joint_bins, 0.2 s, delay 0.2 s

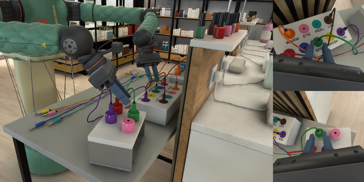R joints 85 43 -85 73 93 -51 -11, 1059 -283 169, 50 41 -76, 62 -78 -1, 24. L joints 89 33 -97 95 59 -52 50, 947 32 120, 59 -27 -76, -41 -91 1, 24. Torso joints 616. Camera 1424 -697 425, -57 72 -39, 77 63 4

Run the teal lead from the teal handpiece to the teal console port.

137 128 127 128 134 98 116 56 137 134 128 131 164 115 96 55 128
